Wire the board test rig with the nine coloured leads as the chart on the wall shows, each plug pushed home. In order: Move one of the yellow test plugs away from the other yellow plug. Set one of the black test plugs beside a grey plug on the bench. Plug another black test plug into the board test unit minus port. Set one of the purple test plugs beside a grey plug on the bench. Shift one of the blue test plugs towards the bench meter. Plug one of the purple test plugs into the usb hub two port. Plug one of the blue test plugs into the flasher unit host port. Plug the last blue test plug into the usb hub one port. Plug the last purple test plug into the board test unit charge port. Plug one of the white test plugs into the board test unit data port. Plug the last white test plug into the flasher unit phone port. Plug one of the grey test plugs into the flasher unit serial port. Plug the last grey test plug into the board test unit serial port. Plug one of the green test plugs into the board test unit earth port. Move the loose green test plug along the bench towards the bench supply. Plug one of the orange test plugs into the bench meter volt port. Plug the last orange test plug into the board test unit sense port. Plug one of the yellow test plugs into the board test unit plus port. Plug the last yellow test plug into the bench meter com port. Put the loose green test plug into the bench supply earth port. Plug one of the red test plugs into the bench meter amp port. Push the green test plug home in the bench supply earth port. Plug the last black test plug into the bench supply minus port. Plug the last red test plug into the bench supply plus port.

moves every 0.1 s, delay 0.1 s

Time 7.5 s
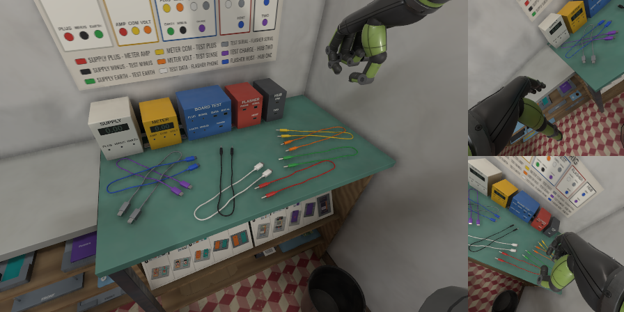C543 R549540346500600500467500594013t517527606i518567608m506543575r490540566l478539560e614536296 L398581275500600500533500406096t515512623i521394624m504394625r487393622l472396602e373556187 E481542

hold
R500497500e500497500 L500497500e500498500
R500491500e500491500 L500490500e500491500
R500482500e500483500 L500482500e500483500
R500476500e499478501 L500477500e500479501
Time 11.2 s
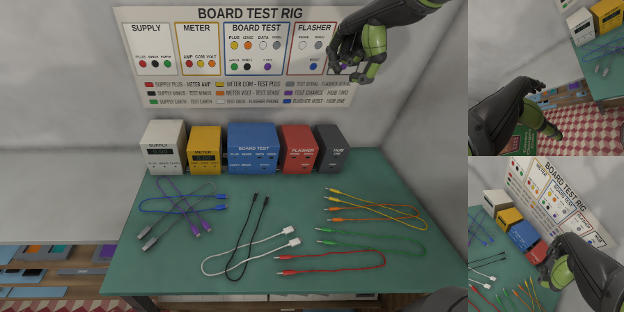C543 R549541346500600500467500594014t517527606i518567608m506543575r490540566l478539560e614536296 L398581275500600500533500406096t515512623i521394624m504394625r487393622l472396602e373556186 E481542

R507512501500503501500t500502499i500497499m500500499
R514526504499506503500t501507498i501493497m500500497r500500498l501500498
R520539507499509504500t500502499i500497499m500500499r500500499l501500500
R525547509499511505500t501506498i501494498m500500498r500500498l501500498
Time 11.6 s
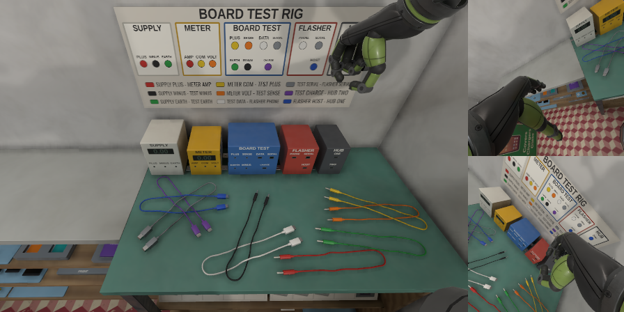C543 R552546347498600499471500596010t517529606i518564607m506543573r490540566l478539559e617541293 L398581275500600500533500406096t515512623i521394624m504394625r487393622l472396602e374556187 E481542

R527550509499512505500t500498501i499502501m500500502r500500501l500500501
R526551508500511505500
R525550508500511505500
R526550508500512505500
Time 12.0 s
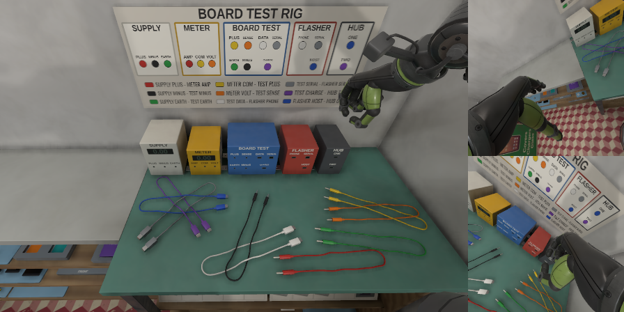C543 R562569351490600499488500599007t518531605i518563607m506543574r490540566l479539559e624552281 L398581275500600500533500406096t515512623i521394624m504394625r487393622l472396602e373556187 E481542

R526550508500512505500
R526551509501512505500e505512477
R526551509501512505500e503510482
R525550509501511505500e503506485
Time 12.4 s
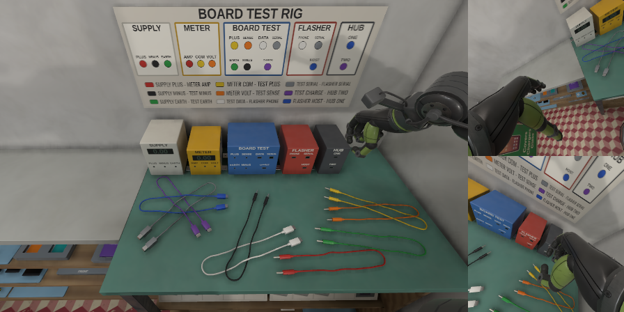C543 R574592355482598501506500600009t517529606i518564607m506543574r490540566l479539559e628558270 L398581275500600500533500406096t515512623i521394624m504394625r487393622l472396602e373556187 E481542

R525550509502511505500e501503490
R526551509502512505500
R526549510502512505500
R524549509502511504500
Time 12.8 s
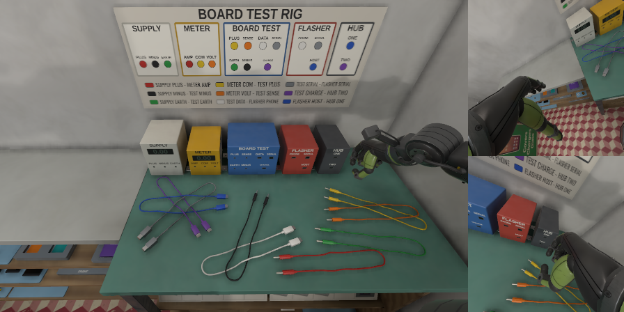C543 R585615360475597506523500597009t517529606i518564607m506543574r490540566l479539559e629560265 L398581275500600500533500406096t515512623i521394624m504394625r487393622l472396602e373556187 E481542

R518545507501509503500
R512538505501506502500
R506526503
R501516501
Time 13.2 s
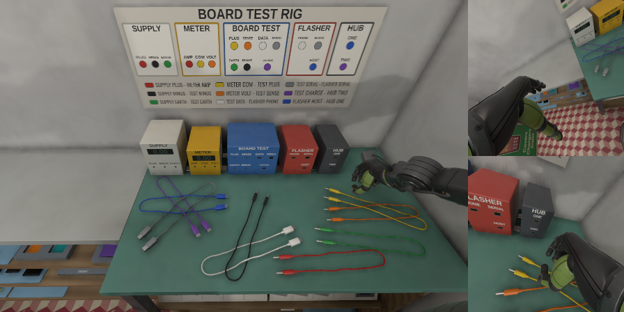C543 R593635363471595511535500594009t517529606i518564607m506543574r490540566l479539559e628558270 L398581275500600500533500406096t515512623i521394624m504394625r487393622l472396602e373556187 E481542

R500507500
hold
hold
hold
hold
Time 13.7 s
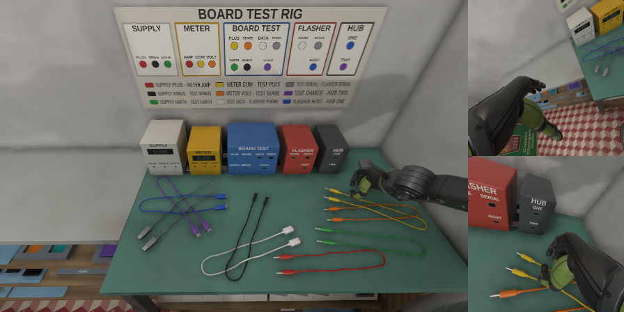C543 R594640363471595511536500593009t517529606i518564607m506543574r490540566l479539559e627558273 L398581275500600500533500406096t515512623i521394624m504394625r487393622l472396602e373556187 E481542

R499498500500501500500
R499498501
hold
hold
hold
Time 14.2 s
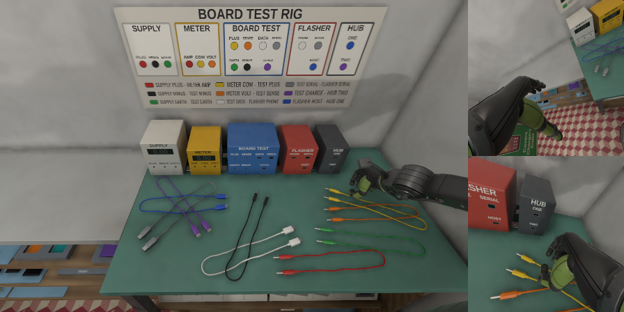C543 R593639363471595511537500593009t517529606i518564607m506543574r490540566l479539559e627558273 L398582275500600500533500406096t515512623i521394624m504394625r487393622l472396602e373556187 E481542

R493505502500502500500
R485511505501503500500
R482514507501504500500
R484515506500504500500
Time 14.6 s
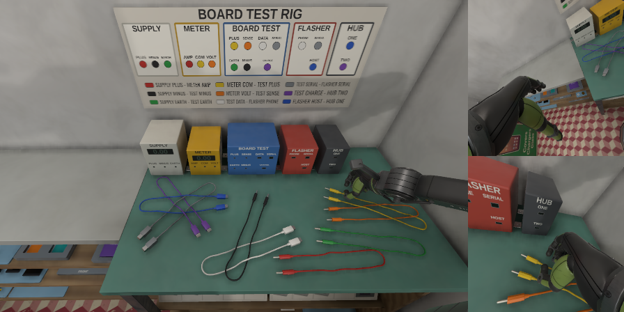C543 R589643365471595513539499592009t517529606i518564607m506543574r490540566l479539559e626558277 L398581275500600500533500406096t515512623i521394624m504394625r487393622l472396602e373556187 E481542

R490513504
R496511501e495503510
R499510499t500500501e496504505
R500513498e496504505
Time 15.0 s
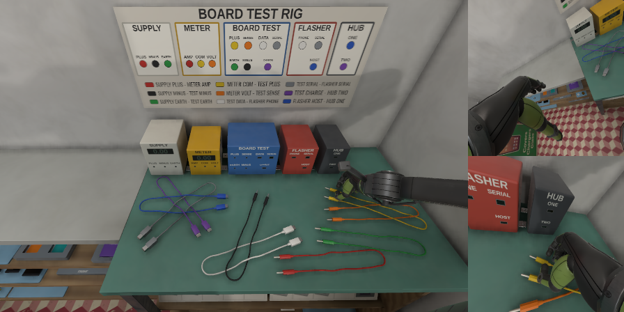C543 R586646367471595514542500591008t518530605i518564607m506543574r490540566l479539559e623557285 L398581276500600500533500406096t515512623i521394624m504394625r487393622l472396602e373556187 E481542

Re496502505
Rt499498502
R500512499500501498500
R500512499t499497502
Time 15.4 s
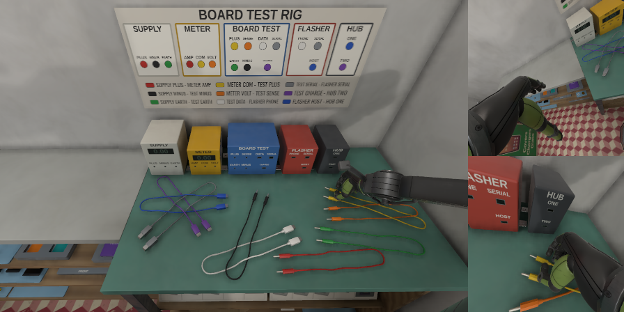C543 R586647368470595512542501591007t518531605i518564607m506543574r490540566l479539559e623558286 L398581276500600500533500406096t515512623i521394624m504394625r487393622l472396602e373556188 E481542

Rt499496503
hold
hold
Rt499496503
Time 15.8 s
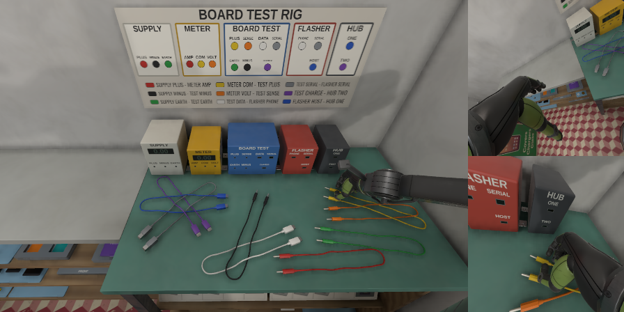C543 R586647368470595512542502591008t517530606i518564607m506543574r490540566l479539559e623558286 L398581276500600500533500406096t515512623i521394624m504394625r487393622l472396602e373556188 E481542

R501510498
R501504498
R504494497
R512482494
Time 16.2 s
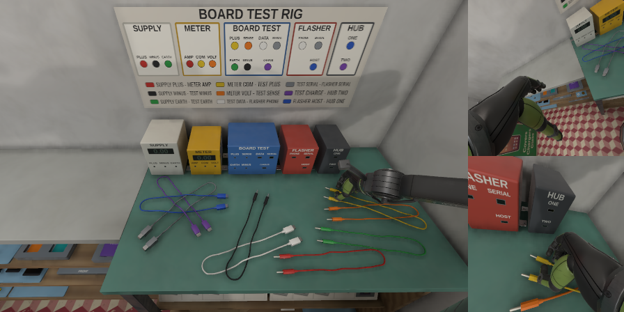C543 R586646366471595511542502591011t517528608i518564607m506543574r490540566l479539559e623558285 L398581276500600500533500406096t515512623i521394624m504394625r487393622l472396602e373556187 E481542

R516474492t500500499
R515478491t501502498
R510486494
R504493498
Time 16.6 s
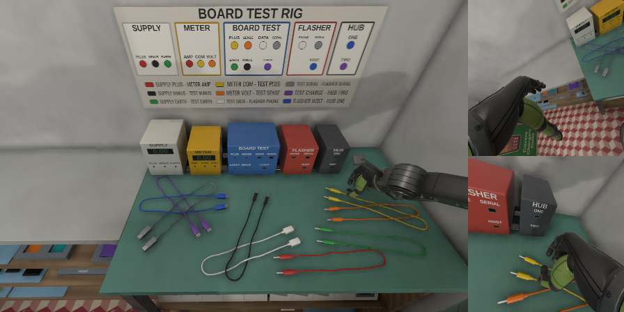C543 R592638364472595513542500591011t517528607i518564607m506543574r490540566l479539559e626557275 L398581275500600500533500406096t515512623i521394624m504394625r487393622l472396602e373556187 E481542

hold
Rt500501500
hold
hold
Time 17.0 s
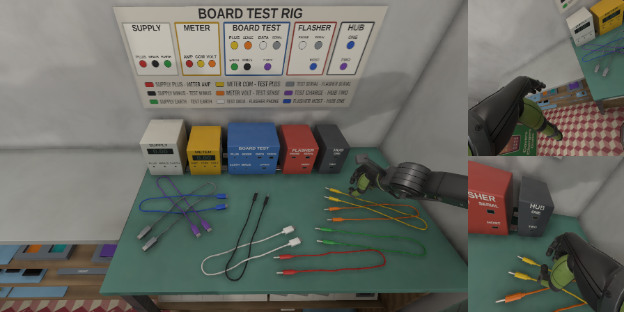C543 R592637363472595513542500591010t518529607i518564607m506543574r490540566l479539559e627557273 L398581275500600500533500406096t515512623i521394624m504394625r487393622l472396602e373556187 E481542

R500499499
hold
R500500499
hold
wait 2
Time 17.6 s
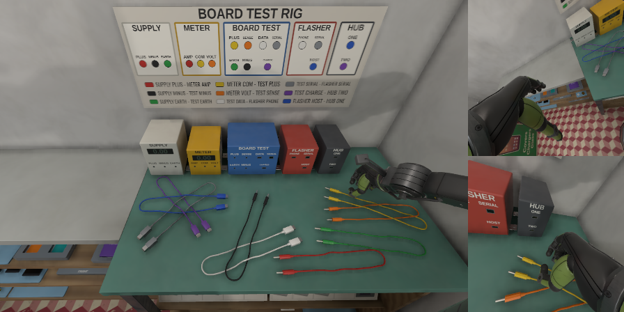C543 R592637363472595513542500591009t518529607i518564607m506543574r490540566l479539559e627557273 L398581275500600500533500406096t515512623i521394624m504394625r487393622l472396602e373556187 E481542

R498509500
R496518502
R496520502
R497518501500501500500
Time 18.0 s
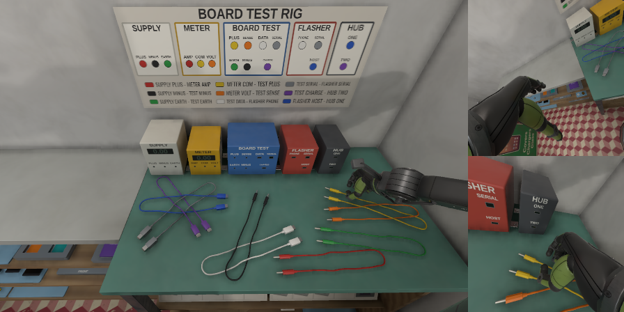C543 R591643364472595513542500591009t518529607i518564607m506543574r490540566l479539559e626557276 L398581275500600500533500406096t515512623i521394624m504394625r487393622l472396602e373556187 E481542

R496514501
R495511502
R493506503
R489504504
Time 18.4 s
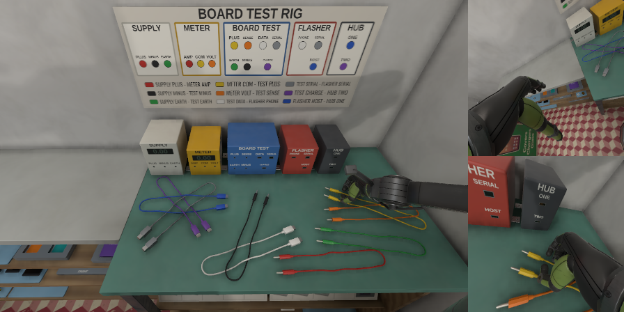C543 R590648365472595513543500590009t517530605i518564607m506543574r490540566l479539559e624558282 L398581275500600500533500406096t515512623i521394624m504394625r487393622l472396602e373556187 E481542

R488505505i500501501
R490505505t501498502
R493505503
hold
